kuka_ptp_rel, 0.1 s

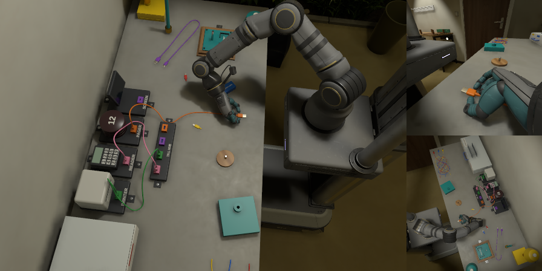R joints 42 60 39 94 -2 82 -81, 335 9 0, -70 -4 -71, -5 100 0, 11, tips 13 23 91, 14 57 93, 5 37 63. Torso joints 542. Base. Camera 437 622 1047, 2 -44 -90, -99 -12 4

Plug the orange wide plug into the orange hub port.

PTP_REL {A1 -0.07, A2 0.15, A3 -0.06, A4 -0.08, A5 -0.04, A6 -0.07, A7 -0.02}
